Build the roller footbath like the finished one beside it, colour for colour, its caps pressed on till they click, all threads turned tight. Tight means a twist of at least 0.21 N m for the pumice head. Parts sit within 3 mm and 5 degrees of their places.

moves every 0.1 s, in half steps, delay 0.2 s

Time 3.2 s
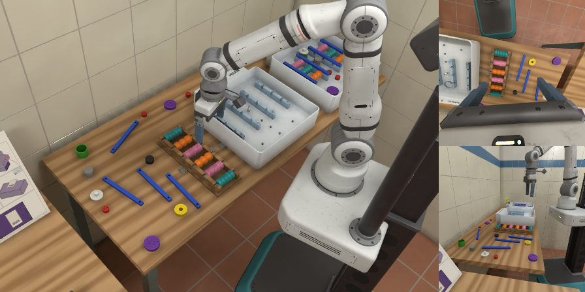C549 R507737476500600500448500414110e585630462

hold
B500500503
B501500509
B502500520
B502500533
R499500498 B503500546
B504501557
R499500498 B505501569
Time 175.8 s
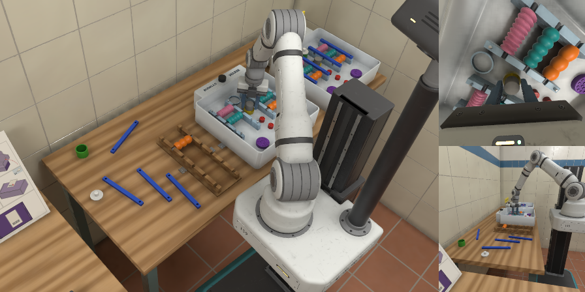C549 R550799564500600500599500485034e555669505

hold
R500500500500504500500
R500500500500538500500
R500500500500582500500
R500500500500606500500
R500500500499612498500
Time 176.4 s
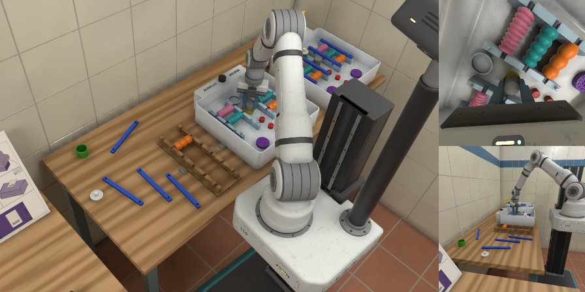C549 R550799564500600500597500475030e555669505

R500500500499614498500
R500500500499614498500
R500500500499614498500
R500500500499614498500
R500500500499614498500
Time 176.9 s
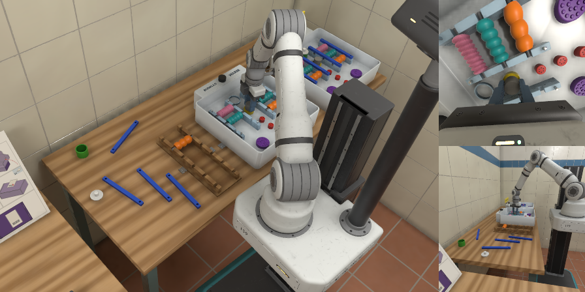C549 R550799564500600500530500405030e555669505

R500500500500614500500
R500500500500614500500
R500500500500614500500
R500500500500614500500
R500500500500614500500
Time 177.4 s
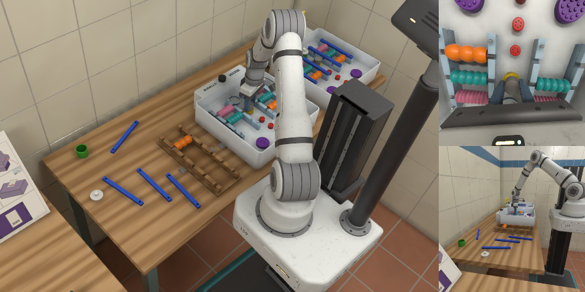C549 R550799564500600500433500426030e555669505

R500500500500614500500
R500500500500614500500
R500500500500614500500
R500500500500614500500
R500500500498614501500
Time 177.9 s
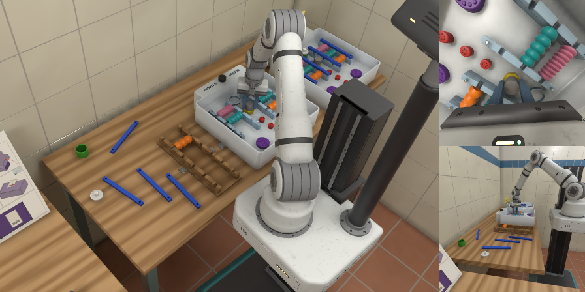C549 R550799564500600500402500520030e555669505

R500500500498614501500
R500500500499614498500
R500500500499614498500
R500500500499614498500
R500500500500614500500
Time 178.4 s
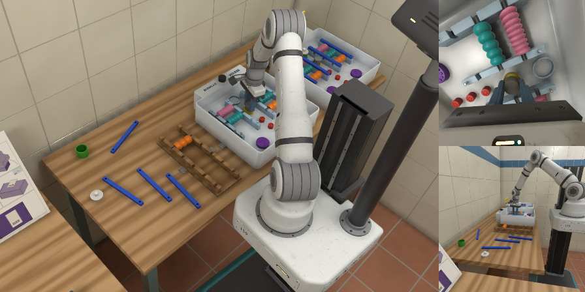C549 R550799564500600500468500595030e555669505

R500500500500614500500
R500500500500614500500
R500500500500614500500
R500500500500610500500
R500500500500576500500
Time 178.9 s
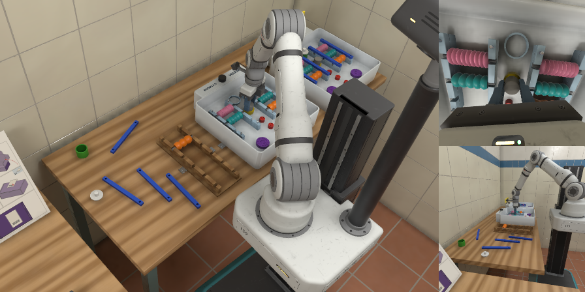C549 R550799564500600500565500576030e555669505

R500500500500532500500
hold
hold
R500500500500500500511
hold
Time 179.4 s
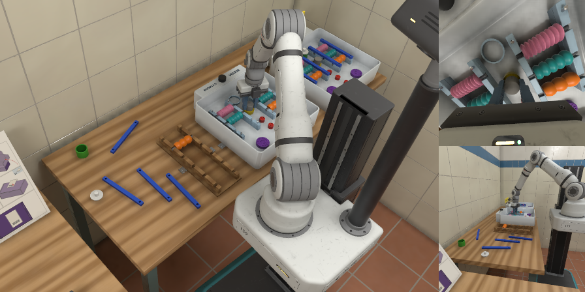C549 R550799564500600500595500530030e555669505

hold
hold
R499500498500484500500
R499500498500440500500
R500500500500404500500
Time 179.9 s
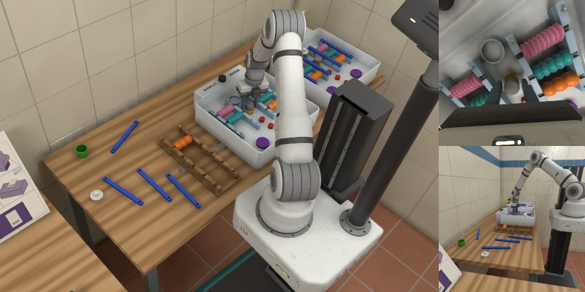C549 R550799564500600500595500530041e555670505

R500498500500388500500
R500500500500386500500
R500500500500386500500
R500500500500386500500
R500498500500386500500
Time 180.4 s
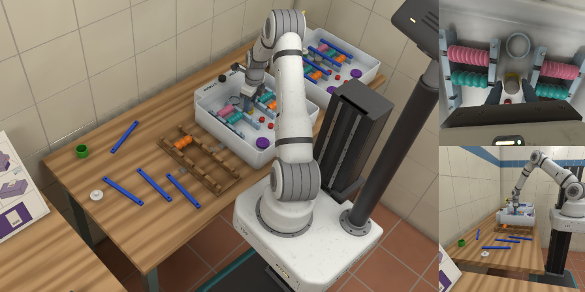C549 R550799564500600500545500590041e555669505

R499498498498386501500
R499500498498388501500
R500500500500388500500
R501500502501386502500
R500500500501386502500
